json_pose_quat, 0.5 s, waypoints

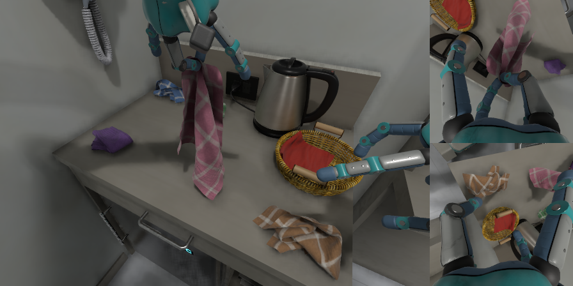R 367 -150 319, 27 37 -89, 89 26 38, 77, tips 0 -49 123, 96 0 109, 0 41 123, -96 0 108. L 459 112 420, 47 -5 -88, -86 23 -46, 0, tips 0 7 120, 76 0 122, 0 -6 119, -75 0 121. Base. Head 13 41. Camera 158 18 531, 73 16 -66, 22 -98 0
{"right": {"position": [0.367, -0.150, 0.319], "rotation": [0.000, 0.562, 0.793, 0.236], "gripper": 0.077, "thumb": [0.000, -0.049, 0.123], "index": [0.096, 0.000, 0.109], "middle": [0.000, 0.041, 0.123], "ring": [-0.096, 0.000, 0.108]}, "left": {"position": [0.459, 0.112, 0.420], "rotation": [0.174, -0.600, 0.763, -0.167], "gripper": 0.000, "thumb": [0.000, 0.007, 0.120], "index": [0.076, 0.000, 0.122], "middle": [0.000, -0.006, 0.119], "ring": [-0.075, 0.000, 0.121]}, "base": [0.000, 0.000, 0.000], "head": [0.218, 0.721]}

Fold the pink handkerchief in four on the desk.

{"right": {"position": [0.372, -0.122, 0.308], "rotation": [-0.092, 0.597, 0.731, 0.319], "gripper": 0.045, "thumb": [0.000, -0.030, 0.123], "middle": [0.000, 0.027, 0.123], "ring": [-0.096, 0.000, 0.109]}, "left": {"position": [0.457, 0.112, 0.428], "rotation": [0.188, -0.520, 0.815, -0.174], "thumb": [0.000, -0.003, 0.114], "middle": [0.000, 0.010, 0.109]}, "head": [0.221, 0.722]}
